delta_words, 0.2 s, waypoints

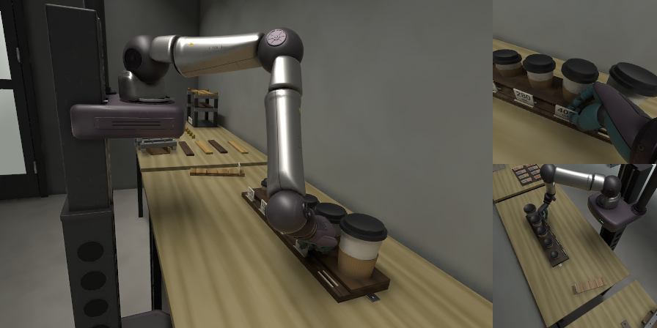R 178 402 643, -5 88 47, 91 -15 38, 0, tips 16 39 124, 24 54 126, 7 53 125, -10 43 56, -22 42 51. Base. Camera 448, 2 30 95, 100 -7 0

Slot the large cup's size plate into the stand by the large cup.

R right 0 tipaway 0 open 5t500496500i500504500m500504500r500499500l500500500 B500500500
